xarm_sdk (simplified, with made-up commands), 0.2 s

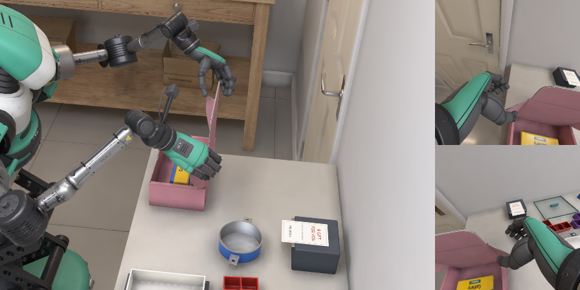R 638 -170 1099, 20 64 -74, 90 -42 -13, 56, tips 15 11 125, 21 82 125, 4 83 126, -13 83 122, -28 85 109. L 646 131 1097, 19 -63 -76, -90 -42 13, 58, tips 15 -11 124, 21 -84 125, 4 -84 125, -13 -84 122, -27 -87 109. Base. Camera 725 -1425 2095, -3 79 -61, 99 9 6
right.set_servo_cartesian([637.8, -169.9, 1099.5, -170.1, -41.4, 58.2])
right.set_gripper_position(498)
right.move_thumb(14.7, 11.4, 124.6)
right.move_index(20.7, 82.5, 125.4)
right.move_middle(3.6, 82.7, 125.7)
right.move_ring(-12.8, 83.1, 121.6)
right.move_little(-27.6, 84.8, 109.1)
left.set_servo_cartesian([646.1, 130.6, 1097.3, 170.5, -39.9, -58.6])
left.set_gripper_position(511)
left.move_thumb(14.9, -10.9, 124.0)
left.move_index(20.7, -83.6, 125.0)
left.move_middle(4.4, -83.6, 125.2)
left.move_ring(-12.6, -84.1, 121.6)
left.move_little(-27.4, -86.6, 109.2)
base.move(0.0, 0.0, 0.0)

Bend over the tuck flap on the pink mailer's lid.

right.set_servo_cartesian([631.1, -171.9, 1100.9, -180.2, -42.5, 68.3])
right.set_gripper_position(616)
right.move_thumb(14.7, 4.5, 124.5)
right.move_index(20.6, 89.0, 125.3)
right.move_middle(3.6, 89.3, 125.7)
right.move_ring(-12.8, 89.7, 121.5)
right.move_little(-27.5, 91.8, 108.1)
left.set_servo_cartesian([647.3, 123.2, 1103.0, 181.7, -38.3, -65.7])
left.set_gripper_position(769)
left.move_thumb(14.9, 5.8, 124.0)
left.move_index(20.7, -99.3, 125.0)
left.move_middle(4.4, -100.2, 125.2)
left.move_ring(-12.6, -99.2, 121.6)
left.move_little(-27.4, -99.1, 105.1)
base.move(0.0, 0.1, 0.0)
